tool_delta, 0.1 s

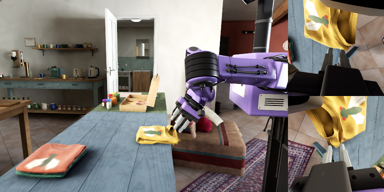R 170 320 1006, -55 84 5, -83 -55 7, 19. L 166 321 871, -55 84 5, 83 55 -8, 19. Base. Camera 1197, 0 19 98, 100 0 0

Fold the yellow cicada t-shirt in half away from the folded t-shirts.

R502508495510501501500 L501490496490500500500 B500500500
